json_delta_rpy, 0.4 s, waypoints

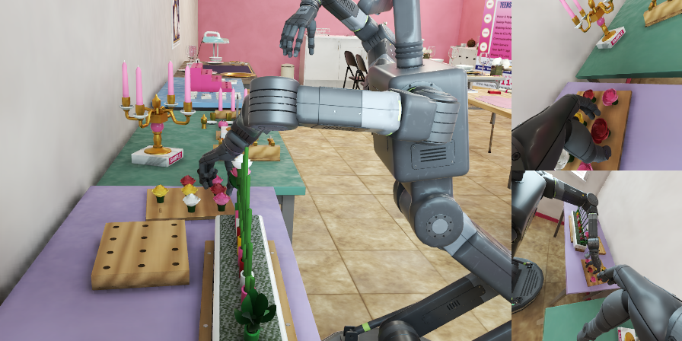R 291 -330 396, 0 0 -100, 50 86 0, 96, tips 15 -12 123, 21 106 124, 4 106 125, -13 107 122, -28 104 102. L 518 -62 48, 3 -4 -100, -82 57 -5, 58, tips 15 -9 125, 24 -82 125, 6 -82 126, -9 -40 66, -22 -39 59. Base. Camera 385 1259 501, 2 -96 -29, -100 -3 3

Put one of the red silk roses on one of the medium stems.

{"right": {"rotation": {"roll": -0.1, "pitch": 0.0, "yaw": 0.0}}, "left": {"position": {"x": -0.3, "y": 0.4, "z": -18.3}, "rotation": {"roll": -0.1, "pitch": 0.0, "yaw": 0.0}, "grip": 0.27, "thumb": {"thumb_x": 0.0, "thumb_y": -14.8, "thumb_z": 0.0}, "index": {"index_x": 0.0, "index_y": 19.5, "index_z": 0.1}, "middle": {"middle_x": 0.0, "middle_y": 20.5, "middle_z": 0.1}, "ring": {"ring_x": 0.0, "ring_y": -0.1, "ring_z": -0.4}, "little": {"little_x": 0.1, "little_y": 0.0, "little_z": 0.1}}, "base": {"forward": 0.0, "left": 0.1, "turn_left": 0.0}}
